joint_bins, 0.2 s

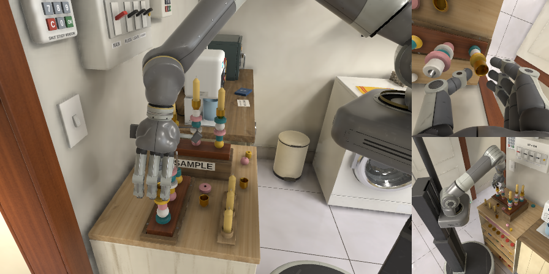R joints -16 55 44 99 -51 43 -75, 413 485 145, -8 21 -97, -77 61 20, 34, tips 0 -30 175, 30 29 178, 0 28 178, -30 27 178. Torso joints 891. Base. Camera -44 728 564, 65 -59 -48, -66 -75 2

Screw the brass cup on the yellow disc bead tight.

124 130 129 123 123 141 109 59 128 128 128 128 128 128 128 128 128 128 128 128 128 128 128 128
